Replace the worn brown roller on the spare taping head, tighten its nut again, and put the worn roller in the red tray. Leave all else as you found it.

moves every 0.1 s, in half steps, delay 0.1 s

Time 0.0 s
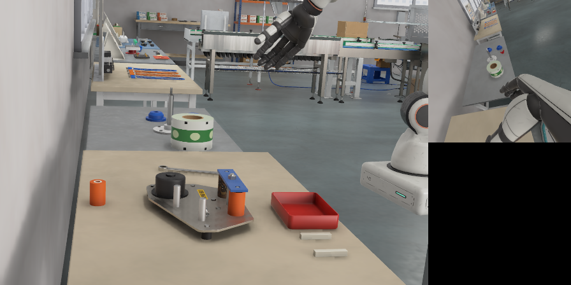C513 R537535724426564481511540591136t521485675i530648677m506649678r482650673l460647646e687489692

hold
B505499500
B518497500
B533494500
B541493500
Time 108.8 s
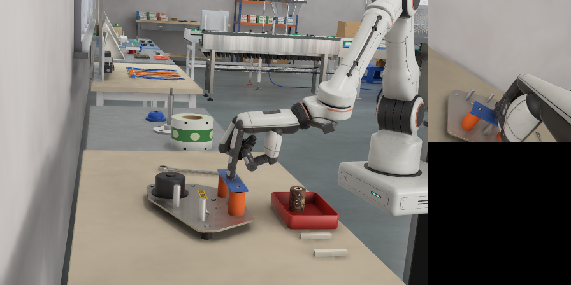C513 R515597589458591499409458497000t530563614i524572678m509562606r486557594l468555585e622492663

R495498511i500499500
R499498513i501491498
R502498513i501492498
R502498513
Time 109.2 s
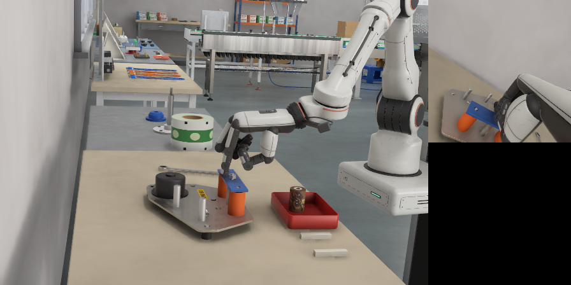C513 R513597591458591499409458497000t530563614i523576679m509562606r486557594l468555585e621492664

R503500514i501495498
R507498515i501494498
R509498514i501494498
R510498513i501493498
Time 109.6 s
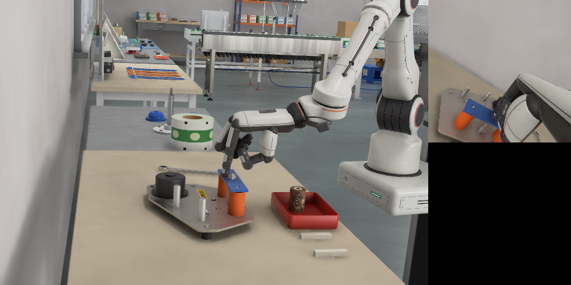C513 R513598593458591499409458497000t530563614i524573678m509562606r486557594l468555585e622491666

R513500510i502490497
R514500508i501494498
R514498505i502491497
R514498505i502490497
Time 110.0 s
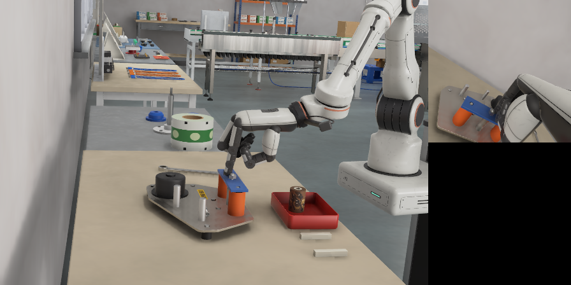C513 R515597595458591499409458497000t530563614i524572678m509562606r486557594l468555585e623490667

Ri501491497
R507500498i501490497
hold
hold
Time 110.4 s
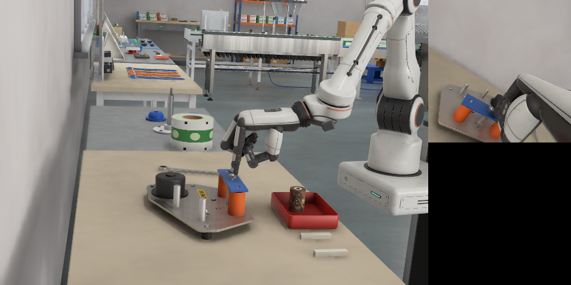C513 R517597596458591499409458497000t530563614i525565676m509562606r486557594l468555585e624490668

Ri500501500
R503498500i499502501
R507496498i499503501
R510496498i499503501
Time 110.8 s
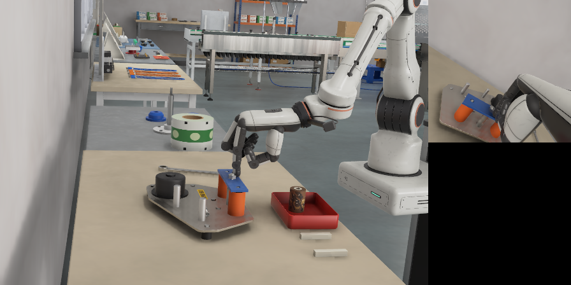C513 R517598596458591499409458497000t530563614i526561674m509562606r486557594l468555585e624490668

R510496496
R510498493
R508498491
R504498490
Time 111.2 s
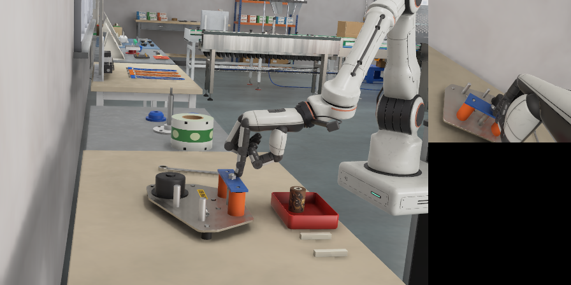C513 R519597595458591499409458497000t530562614i525564675m509562606r486557594l468555585e625490668

R501498487i500502501
R500498489
R497500492i499503501
R496500493i499505502
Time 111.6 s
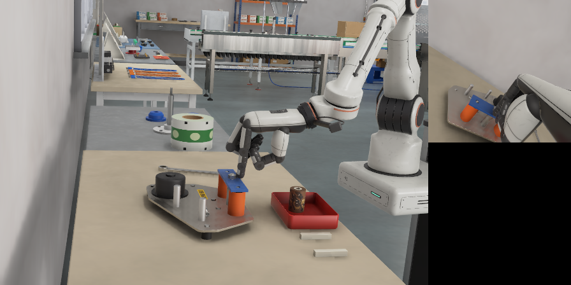C513 R520597593458591499409458497000t530562614i525564675m509562606r486557594l468555585e624490666

R493498493
R491498494i499507502
R489498495
R489500497i498510503
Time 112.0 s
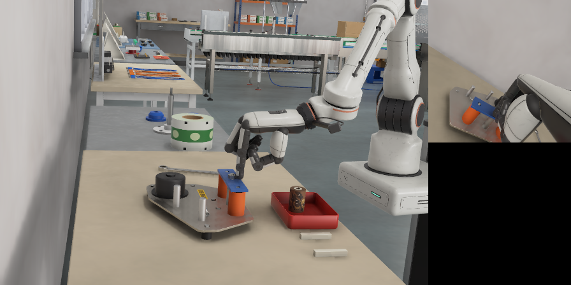C513 R519597590458591499409458497000t530563614i525563675m509562606r486557594l468555585e623491665

R487500499i498511504
R486500500
R485500504i498512504
R486500509
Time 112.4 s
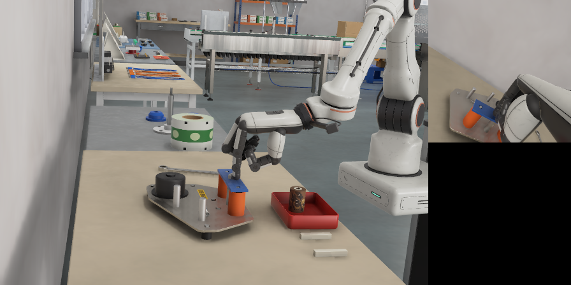C513 R517597588458591499409458497000t530563614i525566676m509562606r486557594l468555585e622492664

R487500510i498508502
R492500511i498510502
R495500511i500499500
R496498513i501493499
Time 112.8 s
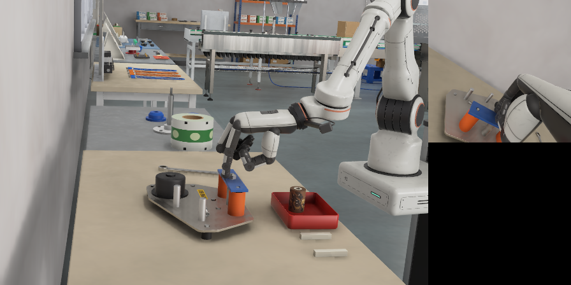C513 R514598590458591499409458497000t530563614i523577679m509562606r486557594l468555585e621492664

R499498513i501490498
R500498514i501493498
R503498514
R506498514i501495498
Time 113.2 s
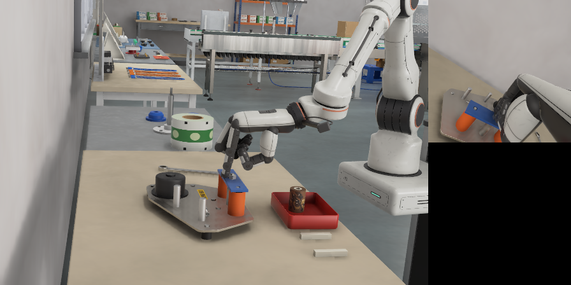C513 R513597592458591499409458497000t530563614i524572678m509562606r486557594l468555585e621492665

R509498514
R509498514i501495499
R511500511i502488496
R513500510i502487496
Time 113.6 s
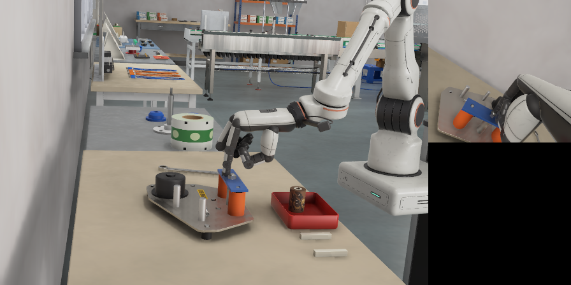C513 R514597594458591499409458497000t530563614i524573678m509562606r486557594l468555585e622491666

R514500508i502488496
R514500505i501492497
R516502501i501494498
R516502498
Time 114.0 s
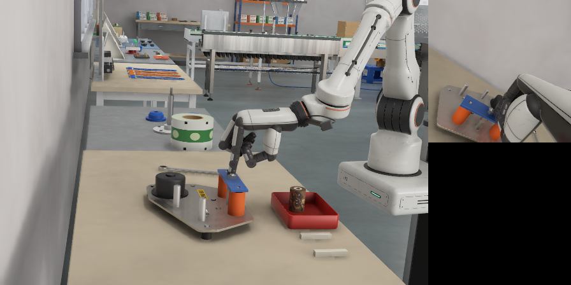C513 R515597596458591499409458497000t530563614i525566676m509562606r486557594l468555585e624490668

R514500497
R511498494i500499500
R510498493i500501500
R508498491
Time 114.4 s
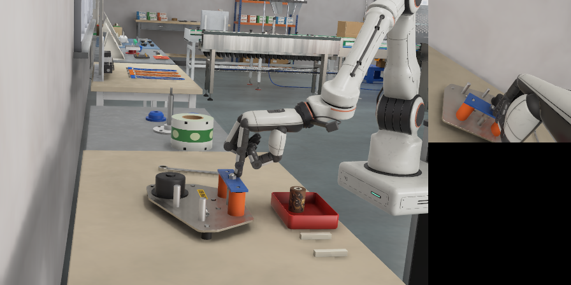C513 R519598596458591499409458497000t530562614i525564675m509562606r486557594l468555585e625490668

R504498490
R500498489
R500500492i500502501
R500498492
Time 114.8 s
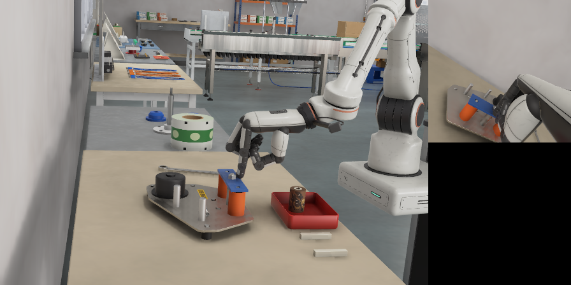C513 R520598593458591499409458497000t530562614i525564675m509562606r486557594l468555585e624490667

R497498492i499503501
R493498493i499505502
R493498493
R491498494i499507502
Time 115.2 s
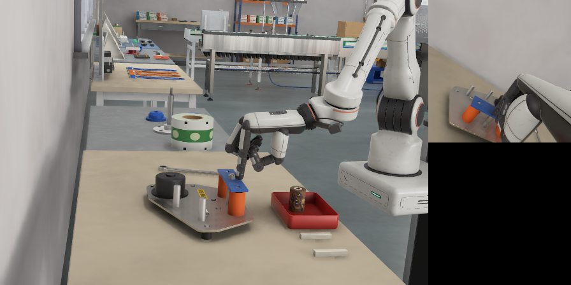C513 R519598591458591499409458497000t530562614i525563675m509562606r486557594l468555585e624491665

R489500497
R487500499i498510504
R486500500i497512504
R485500504
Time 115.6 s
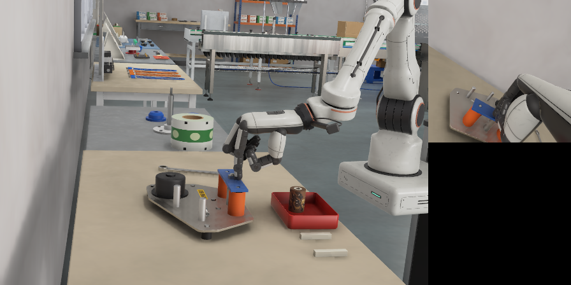C513 R517597589458591499409458497000t530563614i526562674m509562606r486557594l468555585e623492664

R483500509i498510503
R487500510i498509503
R490500513
R493500516
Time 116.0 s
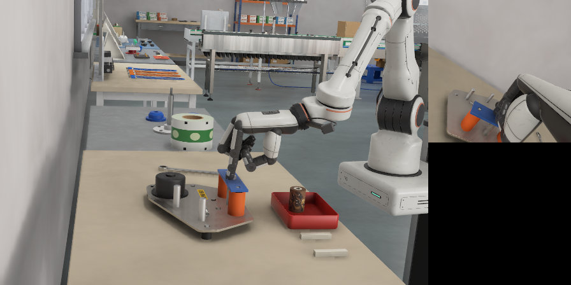C513 R515597589458591499409458497000t530563614i524568677m509562606r486557594l468555585e621492663

R496500513i499500500
R499498513i501495499
R502498513i501493498
R503498514
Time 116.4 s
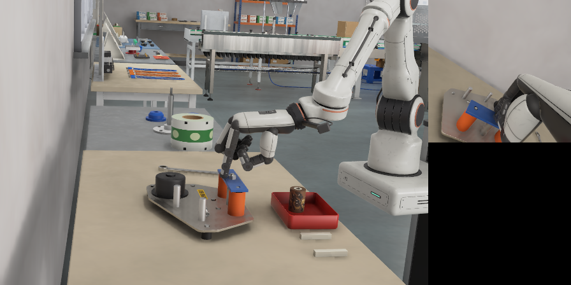C513 R513598592458591499409458497000t530563614i523574679m509562606r486557594l468555585e621492664

R506498514i500497499
R507498513i501495498
R510498513i501494498
R511498511i501495499
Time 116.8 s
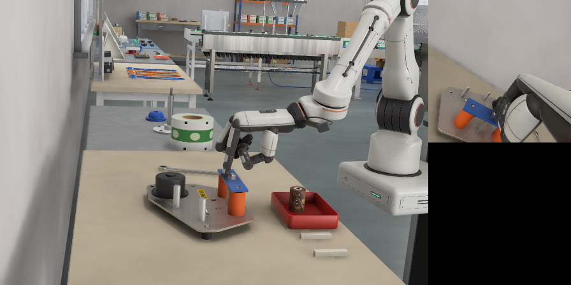C513 R513598594458591499409458497000t530563614i524573678m509562606r486557594l468555585e622491666

R513498510i501494498
R513500507
R514500505i501491497
R516500501i501494498
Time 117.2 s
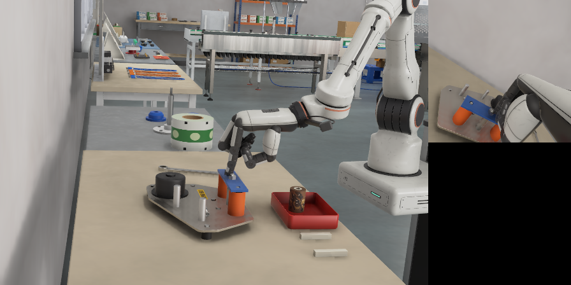C513 R515597596458591499409458497000t530563614i524570677m509562606r486557594l468555585e623490667

R516500498
R515500496i501496499
R511500494i500498499
R508500491i500499499
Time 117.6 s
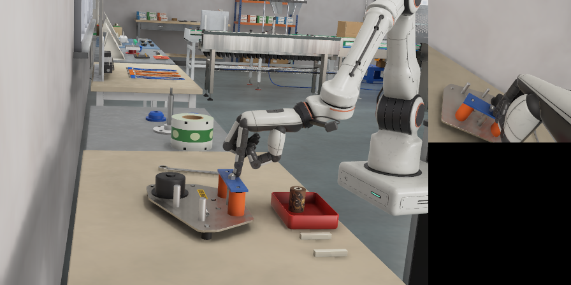C513 R518598596458591499409458497000t530562614i525565676m509562606r486557594l468555585e624490668

R508500489i500498499
R506498491i499504502
R501498490
R498498490
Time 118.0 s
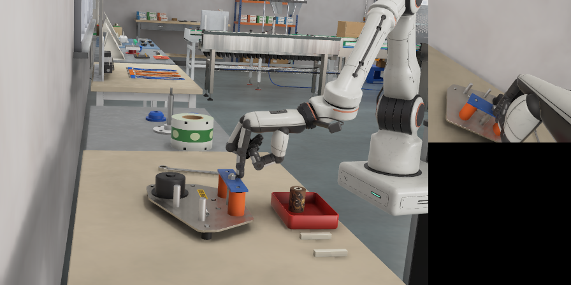C513 R520598594458591499409458497000t530563614i525564675m509562606r486557594l468555585e625490667

R497498492i499504501
R496498493
R493498493i499505502
R493498493i499506502
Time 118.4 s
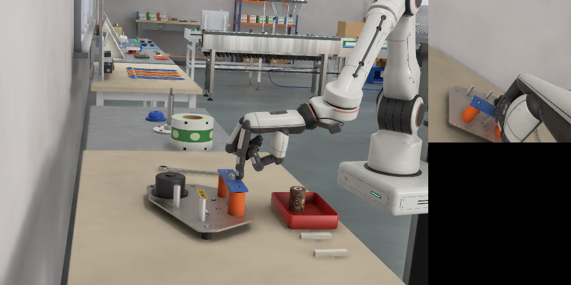C513 R519598591458591499409458497000t530563614i525564675m509562606r486557594l468555585e624491666

R490500496
R489500497
R487500499i498509503
R484500499
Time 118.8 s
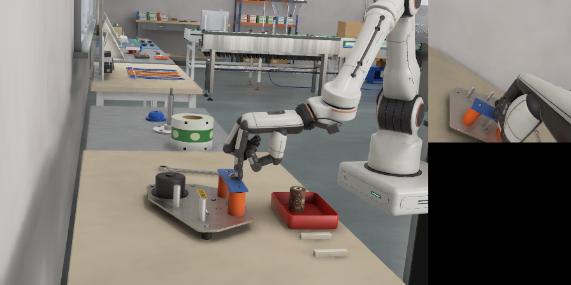C513 R518598590458591499409458497000t530563614i526561674m509562606r486557594l468555585e623491664

R484500502i498512504
R483500506
R487502510i498511504
R490502513i498510503
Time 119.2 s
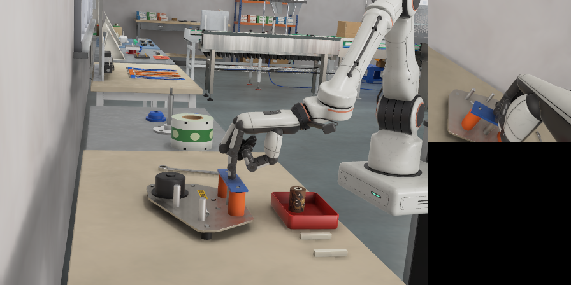C513 R515597589458591499409458497000t530563614i525568676m509562606r486557594l468555585e622492663

R493502513i501496499
R497498511i501493498
R500496514
R502498516i500496499
